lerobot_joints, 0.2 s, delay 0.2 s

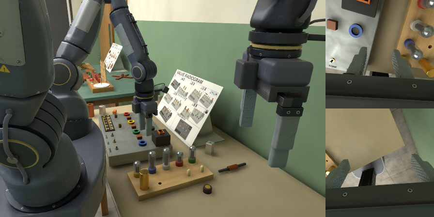R joints 7 10 0 92 -20 77 9, 422 -339 373, 0 0 -100, -21 -98 0, 110. L joints -3 28 3 132 -46 30 64, 326 181 148, 0 0 -100, 28 -96 0, 45. Torso joints 587. Base. Camera 205 -620 538, 21 91 -35, 97 -22 1
{"right_j1.pos": 7.4, "right_j2.pos": 9.7, "right_j3.pos": -0.2, "right_j4.pos": 91.7, "right_j5.pos": -20.2, "right_j6.pos": 76.7, "right_j7.pos": 9.2, "right_grip.pos": 100, "left_j1.pos": -3.0, "left_j2.pos": 28.0, "left_j3.pos": 2.7, "left_j4.pos": 132.1, "left_j5.pos": -46.5, "left_j6.pos": 30.2, "left_j7.pos": 64.4, "left_grip.pos": 41, "t1.pos": 587.1, "forward.pos": 0.0, "left.pos": 0.0, "turn_left.pos": 0.0}

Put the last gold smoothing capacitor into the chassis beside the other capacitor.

{"right_j1.pos": 7.4, "right_j2.pos": 9.7, "right_j3.pos": -0.2, "right_j4.pos": 91.7, "right_j5.pos": -20.1, "right_j6.pos": 76.7, "right_j7.pos": 9.1, "right_grip.pos": 100, "left_j1.pos": -31.0, "left_j2.pos": 39.0, "left_j3.pos": -3.0, "left_j4.pos": 130.0, "left_j5.pos": -38.6, "left_j6.pos": 25.6, "left_j7.pos": 117.2, "left_grip.pos": 41, "t1.pos": 587.2, "forward.pos": 0.1, "left.pos": -0.1, "turn_left.pos": 0.0}
